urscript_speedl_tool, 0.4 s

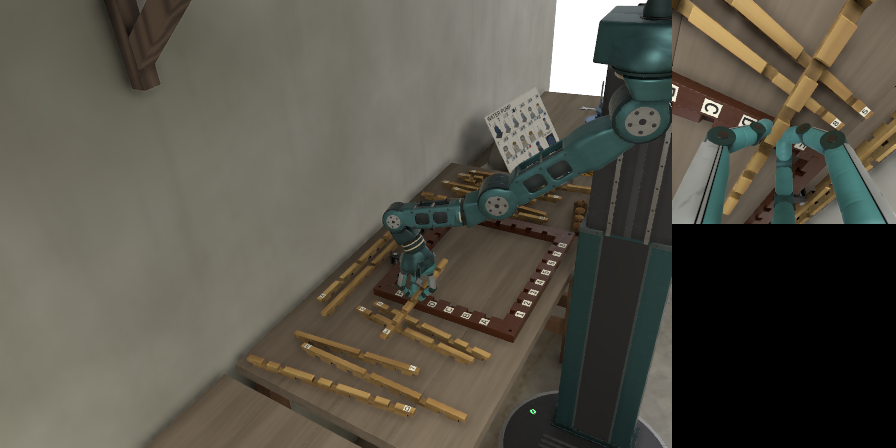R 98 996 1216, -12 99 8, -81 -14 57, 8, tips 0 -23 153, 6 3 148, -6 3 148. Base. Camera 1072, -6 52 85, 99 12 0

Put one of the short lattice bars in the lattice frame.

speedl(in_tool([-0.141, 0.020, 0.004, 0.02, 0.16, -1.16]), a=5)
rq_move(211)
set_thumb([0.000, 0.000, 0.000])
set_index([0.000, 0.000, 0.000])
set_middle([0.000, 0.000, 0.000])
set_base([0.000, 0.000, 0.000])
